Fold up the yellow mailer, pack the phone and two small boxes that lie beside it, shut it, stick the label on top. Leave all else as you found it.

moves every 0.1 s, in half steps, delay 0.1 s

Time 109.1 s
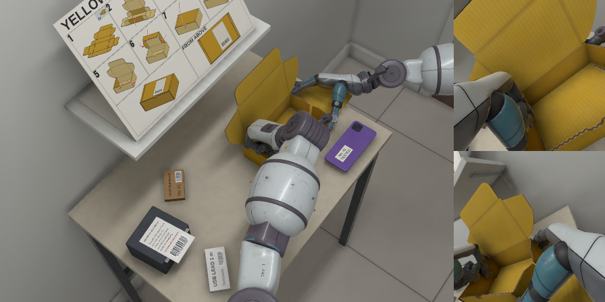C558 R536827485438534429425499566119t522484650i530639649m506638651e702798494 L503825447493600494578502437000t530445600i526439654m509446592e495775323

Ri500497501 L497536499
L497540499
Rm500499500 L499542498t499499500
L499544496m500501503
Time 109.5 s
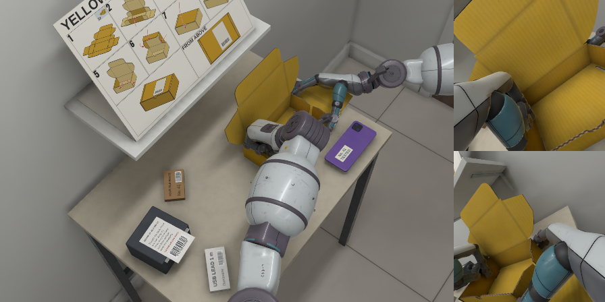C558 R536827485438534430425499566119t522483650i530638649m506638650e702798494 L503825447493600495578502438000t530445600i526439654m508446592e495775323

Li498490502
L499546496
Rt500501500
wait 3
Ri500498500
Rt500501500i500499500
Rt500499500i500501500m500501500 Lt500499500
Rt500499499i500502499m500501499
Rt500498499m500502499
Rm500501499 Lm500501504
Rt500498499
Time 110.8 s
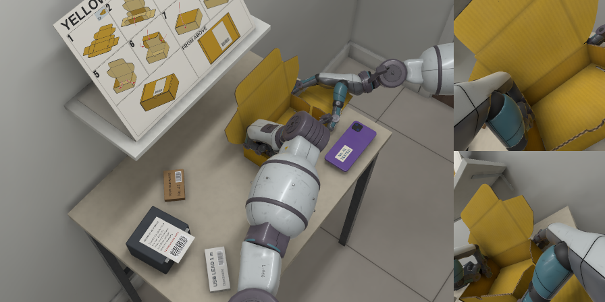C558 R536827485437534430425499566119t522482649i530639648m506639649e702798494 L503825447492600495578503437000t530445600i526439654m508446592e495775323

Rt500497499m500499501
Rt500497499m500500501
Rt500497499
Ri500499500
R495506504
R493508504 Li498490502
R492510507
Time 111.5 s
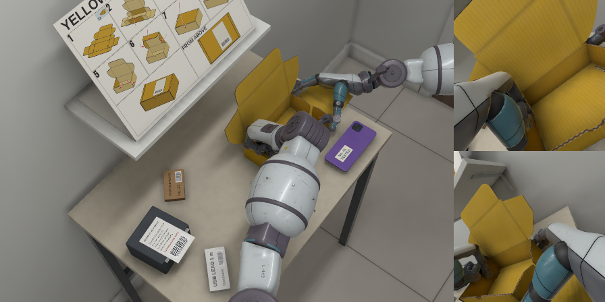C558 R536827485438534430425499566119t522478647i530638648m506639650e702798494 L503825447492600495578503437000t530445600i526439654m509446592e495775323

Lt499499500
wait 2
L499542498
L499534498
L499524498
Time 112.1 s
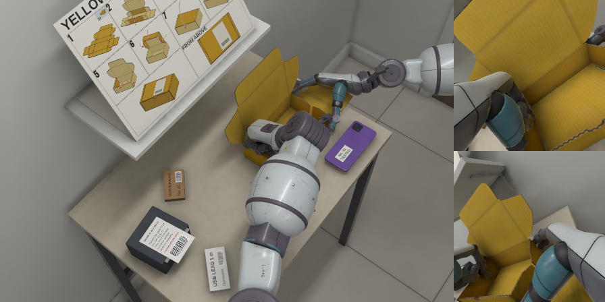C558 R536828485438534430425499566119t522477647i530638648m506639650e702798494 L503825447492600494578502437000t530445600i526438654m509446592e495775323

L497520499
L497516499
L497514499
L497512499
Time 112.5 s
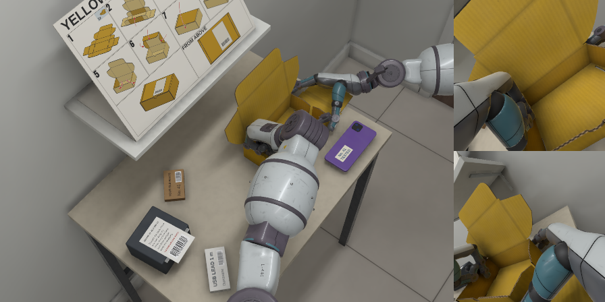C558 R536828486438534430425499566119t522477647i530638648m506639650e702798494 L503825447494600494578501437000t529445600i525438654m509447593e495775323

hold
Lm500499503
L497512499t500500501
Li498492501m500499502
hold
Lm500499502
hold
L497516499i498493501m499499502
L497522499m499498502
L497528499
L497532499
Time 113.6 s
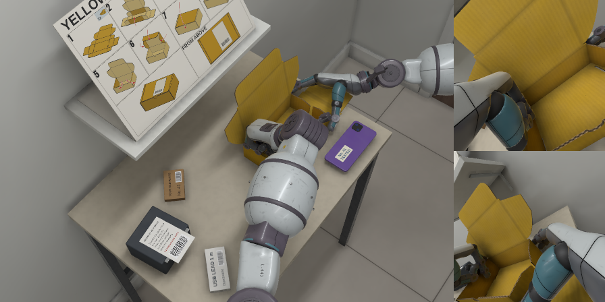C558 R536828486438534430425499566119t522477647i530638648m506639650e702798494 L503825447494600494578501437000t530445600i525437654m508446593e495775323

L497534499
L497536499
Lt500501500i498493501
L497538499
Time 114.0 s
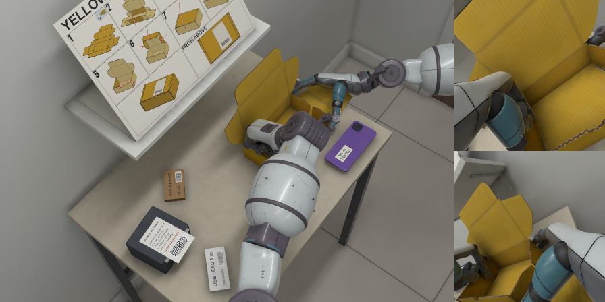C558 R536828485438534430425499566119t522477647i530638648m506639650e702798494 L503825447493600495578502438000t530445600i525438654m508445592e495776323

hold
Lm500500504
L499538498
hold
Lt500499500
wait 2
R509502520501494496500
R523498537502488493500 Lm500500505
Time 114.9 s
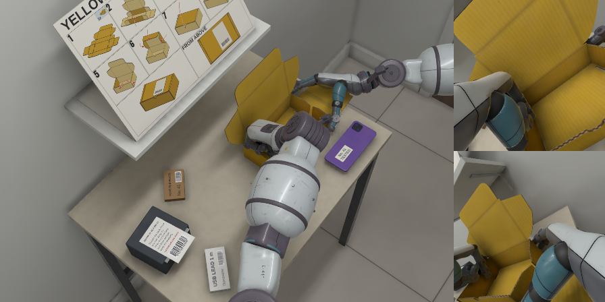C558 R536828485438534429425499566119t522477647i530638648m506639650e702798494 L503825447492600495578503437000t530446600i525438654m508446592e495776322

R532496546503484491500
R533496542504482488500 L499540498
R539496527510482484500
R542498512513484481500
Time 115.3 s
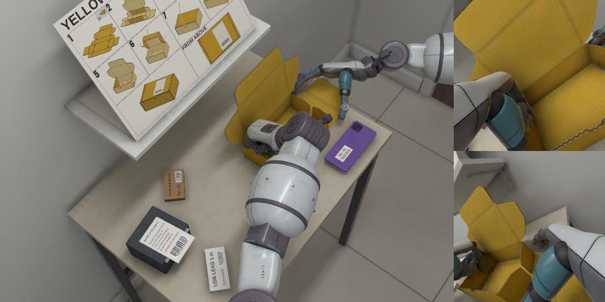C558 R543826493448540424418503557119t522477647i530638648m506639650e703799494 L503825447492600495578503437000t530445600i525438654m509446592e495776322

R535504503511488484500
R520510502506492487500 Lt499499500
R505512503
hold
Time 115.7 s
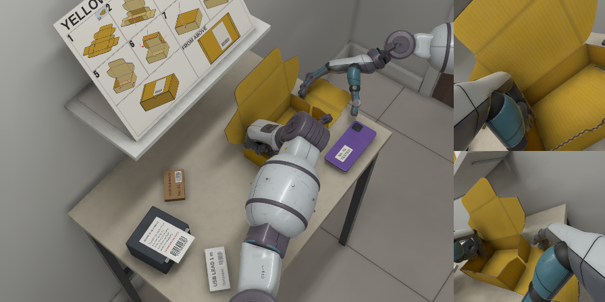C558 R550827493458549424415508552119t522477647i530638648m506639650e706793495 L503825447492600495578503437000t530445600i525438654m509446592e495776322

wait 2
R497506503
R497510503 Lm500500505
R497514503
R495516504
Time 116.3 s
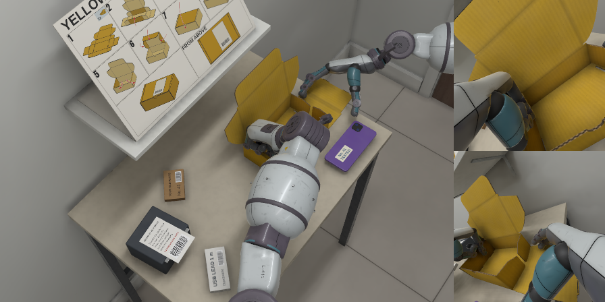C558 R550827493459550424415508551119t522477647i530638648m506639650e706793495 L503825447492600495578503437000t530445600i525438654m509446592e495776322

R495518504
R496518501
R496516501m497501500 Li499493501
hold
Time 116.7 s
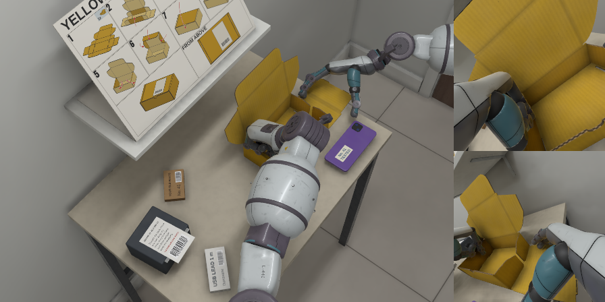C558 R551829493458550424415507552119t522477647i530638648m509638650e706794495 L503825447492600495578503437000t530445600i525438654m509446592e495776323

R494516502m495501500 Lm500500506
hold
Rm494502500
Lt499499500
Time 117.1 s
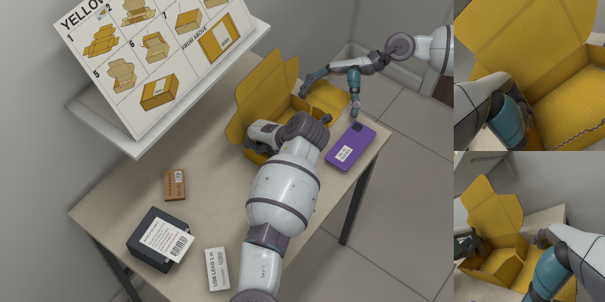C558 R550829493457550424415505552119t522477647i530638648m509638649e706794494 L503825447492600494578502437000t530445600i526438654m509446592e496776323

Rm493502500
Li498494501
Rm492503500 L497536499
R496518501 L500532500m499500505
L500528500
Rm492504499 L501524502
L501518502t500499500
Rm491504499 L501514504
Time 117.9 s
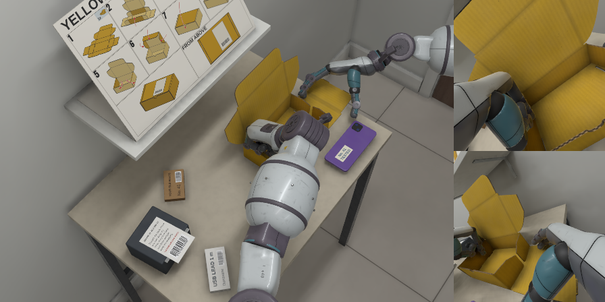C558 R550829493457550425415505552119t522477647i530638648m507637650e706795494 L503825447493600494578502438000t529445600i525437654m508446593e496776323

Rm491505499 L501512504
Lm500499504
Rm491506499 Lt501500500
Li499496500m500499503
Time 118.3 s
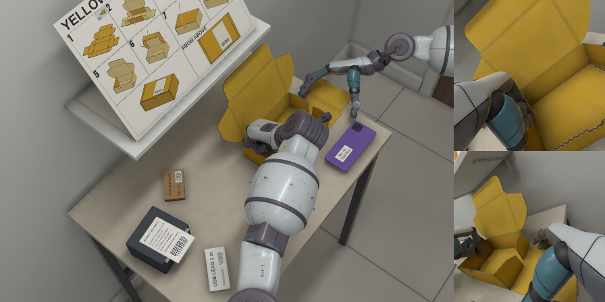C558 R550829493457550425415504552119t522477647i530638648m507637649e707795494 L503824447494600493578501437000t530445600i525437655m508447594e496776323

Rm491506499
Rm490507499 Lm500499502
R496518501 L499510504t499500500
L499506504i499497500
L499504504m500499501
R499518503m491508498
R499516503 Lm500499500
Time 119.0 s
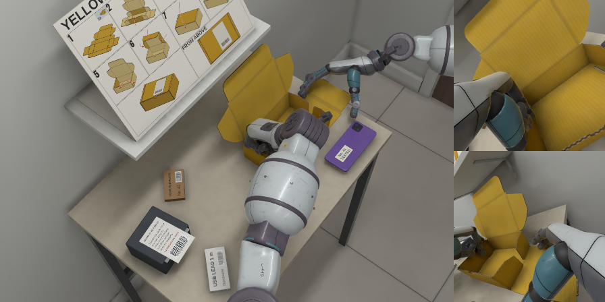C558 R550829493457550425414504552119t522477647i530638648m506637650e707795494 L503824447494600493578500437000t529445600i525437654m508446595e496775323

Rm490509498
hold
hold
Rm491508498 L496506499m500500499
R498516501496500493500
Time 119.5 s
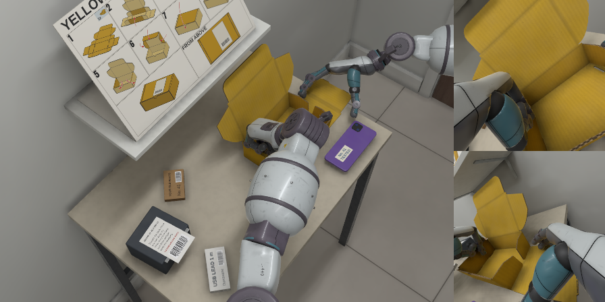C558 R550828493457550424414504551119t522478647i530638648m505639650e706795494 L503824447494600493578500437000t529445600i525438654m508445594e496775324

L496506499i499497500
L496506499
Rm491508497
L496504499
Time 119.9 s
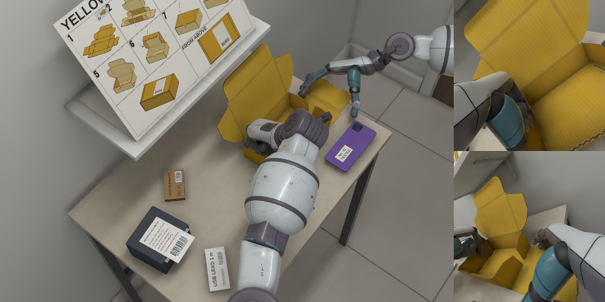C558 R550828493457549424414504551119t522477647i530638648m505639650e707795494 L503824447494600493578500437000t529445600i525438654m508445593e496775323

L495504497
hold
Rm492506499
Rm492505499
Rm492504499 Lt501500500m500501500
hold
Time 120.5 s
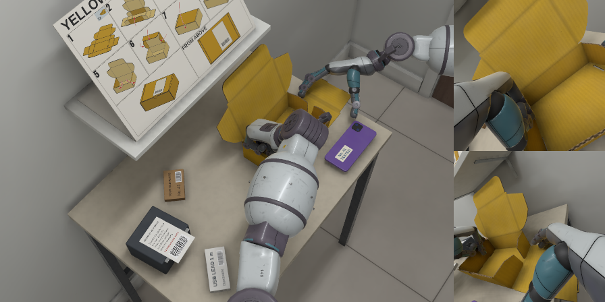C558 R550829493458549424414504551119t522477647i530638648m505642649e706795494 L503824446494600493578500437000t530446600i525438654m508446593e495775323

Rm492503499 L496506499
L496510499
Rm492502500 L497516499t500499500
L497522499i499495501
Rm493501500 L497526499m501500499
Rm493500500 L497530499
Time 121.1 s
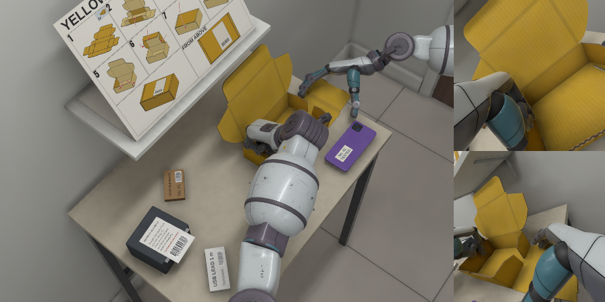C558 R550828493457549424414504551119t522477647i530638648m505642649e706795494 L503825446493600493578501437000t530446600i526439654m508446593e496776323

L497532499
R497516503m493499500 L497534499m500500501
Rm493498500 Lt499499500
R497518503 L497536499
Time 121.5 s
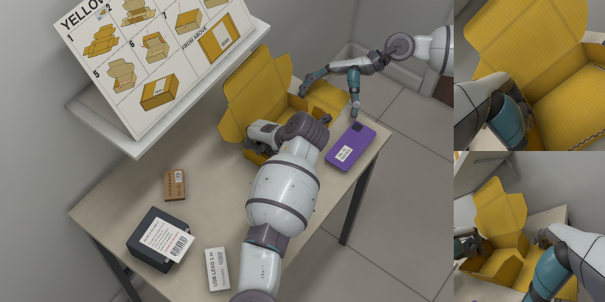C558 R550828493457549424414504551119t522477647i530638648m505642649e706795494 L503825446492600494577502437000t530446600i526439654m509446592e496776323

Li499494501m499501502
Rm493497501
hold
Rm494496501
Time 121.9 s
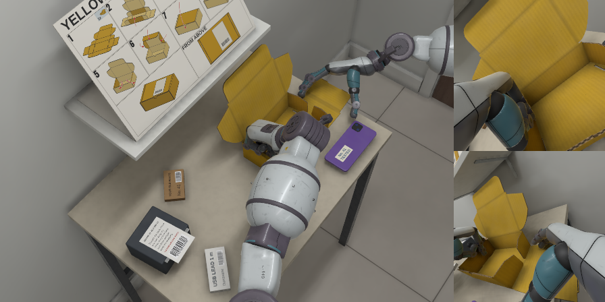C558 R550829493457549424414504551119t522477647i530638648m505642649e706795494 L503825446492599494578503437000t530445600i526438654m509446592e496777323

R499518503 Lm499501502
Rm494496501 Lm499501503
R499520503m494495501 Li498494501
R499524503 L497538499
R499526503 Li498493501
R499526503m493494502
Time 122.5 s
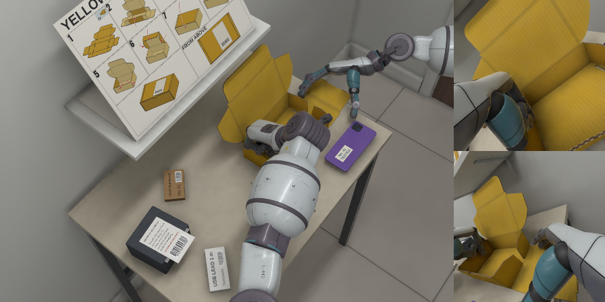C558 R550829493457550424414504551119t522477647i530638648m507641649e706795494 L503825447492600494578503438000t530445600i526439654m509446592e496777323

R499526503m492494502
Rm491494502
R498526501m490494502 Lm499500503
R498528501m490493502
